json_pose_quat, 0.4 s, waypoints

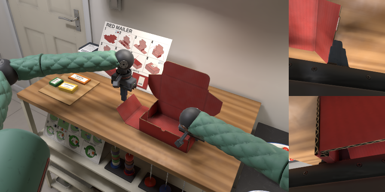R 771 -155 24, 50 -1 -87, 3 100 1, 9. L 779 219 68, 0 1 -100, 2 100 1, 0. Base. Camera -3 -335 817, 69 39 -61, 52 -85 4
{"right": {"position": [0.771, -0.155, 0.024], "rotation": [0.256, 0.014, 0.967, -0.001], "gripper": 0.009}, "left": {"position": [0.779, 0.219, 0.068], "rotation": [0.001, -0.012, -1.000, -0.003], "gripper": 0.000}, "base": [0.000, 0.000, 0.000]}

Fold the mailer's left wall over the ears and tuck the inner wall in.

{"right": {"position": [0.774, -0.156, 0.015], "rotation": [0.268, 0.013, 0.963, -0.001]}, "left": {"position": [0.780, 0.245, 0.016], "rotation": [-0.001, -0.015, -1.000, 0.000]}, "base": [0.000, 0.000, -0.001]}
